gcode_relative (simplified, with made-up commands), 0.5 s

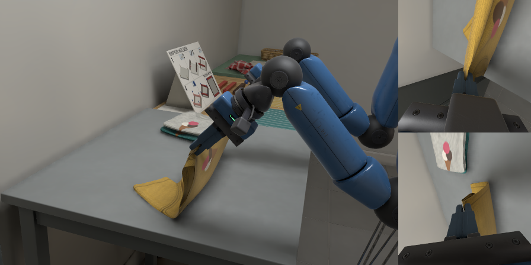R 530 -176 179, 67 0 -74, -74 0 -67, 4. L 528 211 180, 67 1 -74, -74 0 -67, 4. Base. Camera 314 917 480, 27 -90 -34, -95 -31 6

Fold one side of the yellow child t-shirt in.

T1 G91 G1 X-53.7 Y0.2 Z-46.8 A0.0 B0.0 C0.0 S2.1
T2 G91 G1 X-53.8 Y0.0 Z-47.6 A0.0 B0.0 C0.0 S2.8
